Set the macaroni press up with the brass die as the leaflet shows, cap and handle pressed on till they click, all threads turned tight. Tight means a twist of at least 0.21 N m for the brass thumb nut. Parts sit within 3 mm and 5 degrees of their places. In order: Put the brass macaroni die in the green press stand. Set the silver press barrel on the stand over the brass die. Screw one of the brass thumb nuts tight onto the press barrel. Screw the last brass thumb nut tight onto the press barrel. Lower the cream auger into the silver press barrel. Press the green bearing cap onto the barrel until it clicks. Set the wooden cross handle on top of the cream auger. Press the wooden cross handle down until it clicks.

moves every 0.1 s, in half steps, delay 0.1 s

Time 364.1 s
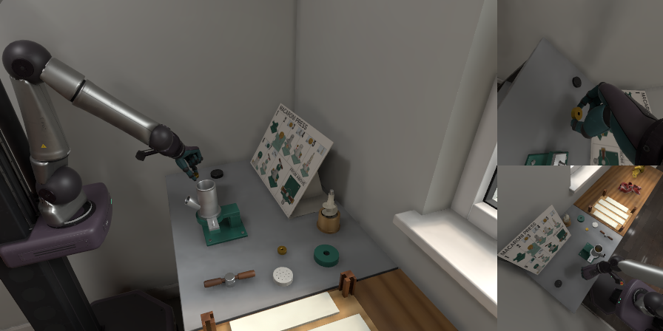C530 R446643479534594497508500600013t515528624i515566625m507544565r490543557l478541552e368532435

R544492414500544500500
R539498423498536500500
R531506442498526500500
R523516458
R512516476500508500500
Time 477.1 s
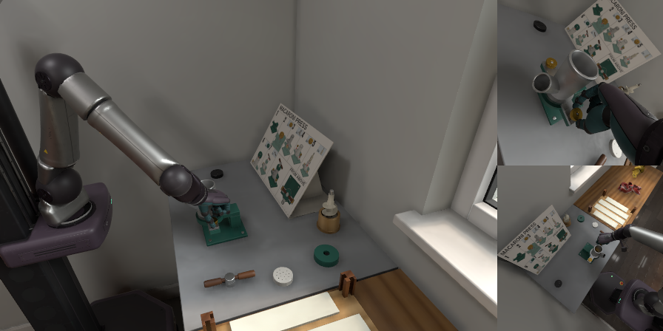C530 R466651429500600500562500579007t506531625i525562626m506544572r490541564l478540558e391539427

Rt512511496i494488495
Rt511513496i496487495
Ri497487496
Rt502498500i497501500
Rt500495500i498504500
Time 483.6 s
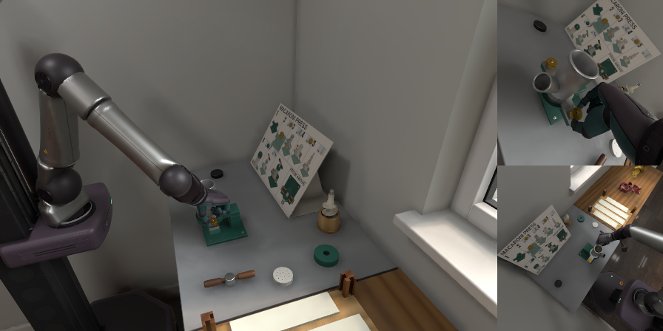C530 R466651429500600500562500579016t515525624i515567625m506544572r490541564l478540558e390539427

Rt491499500i509500500
Rt486504500i514496500
Rt485508500i514493500
Rt492509500i508492500
Rt501511499i499490498
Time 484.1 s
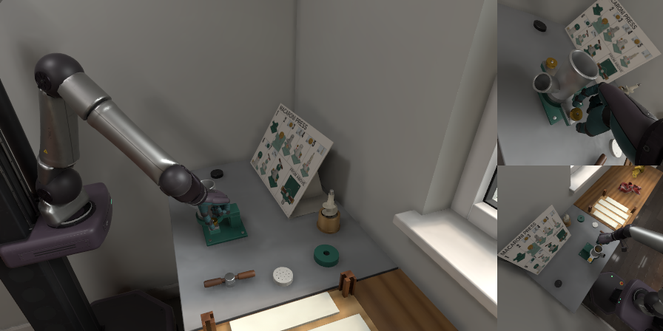C530 R466651429500600500562500579009t498529625i532563626m506544572r490541564l478540558e391539427

Rt509514499i493487497
Rt511513499i492486496
Rt511507500i494490497
Rt511506499i494491496
Rt512507498
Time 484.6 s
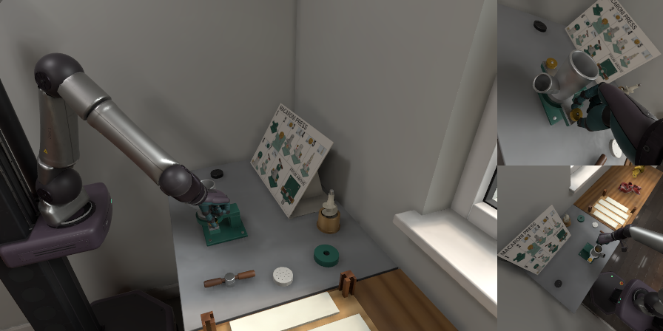C530 R466650429500600500562500579002t502534625i528559626m506544572r490541564l478540558e390539427

Rt512508497i493490495
Rt512509497i493490495
Rt512510497i493489496
Rt512512497i495488496
Rt510513496i496488496
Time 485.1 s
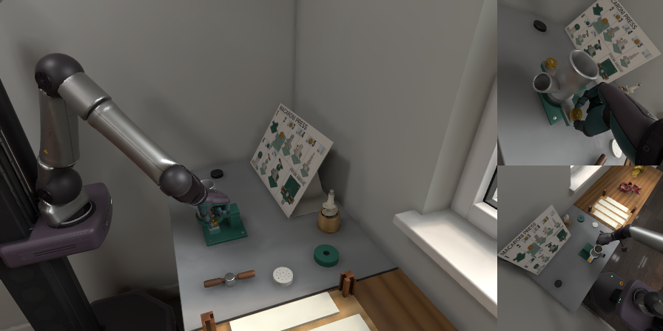C530 R466651429500600500562500579010t510529625i520563626m506544572r490541564l478540558e391539427

hold
Rt502497500i497503500
Rt501494500i499506500
Rt499495500i501505500
Rt494497500i507503500
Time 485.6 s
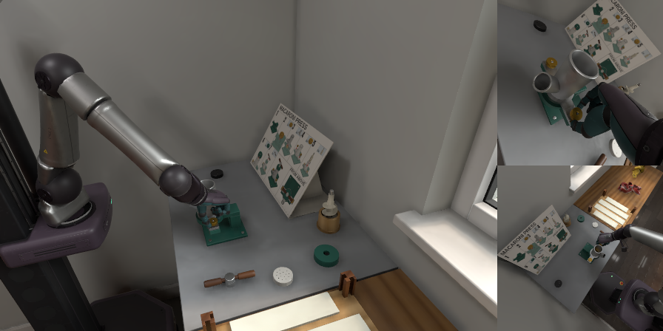C530 R466650429500600500562500579018t515524625i515568625m506544572r490541564l478540558e390539427

Rt487502500i512498500
Rt484507500i514494500
Rt488509500i510492500
Rt498510499i503491499
Rt507513499i496488498
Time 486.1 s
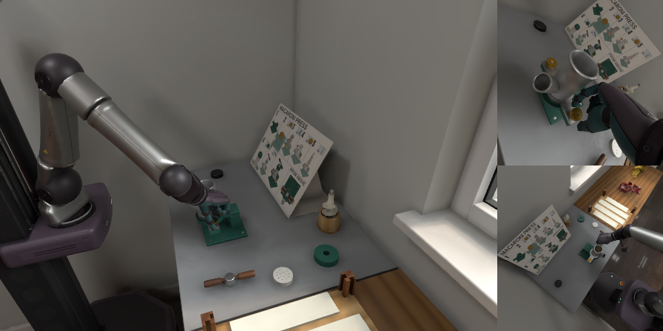C530 R466651429500600500562500579009t497529625i531563626m506544572r490541564l478540558e391539427

Rt512514498i493486496
Rt512507500i494490497
Rt511507499i494490496
Rt511507499i493490496
Rt511508498i493490496
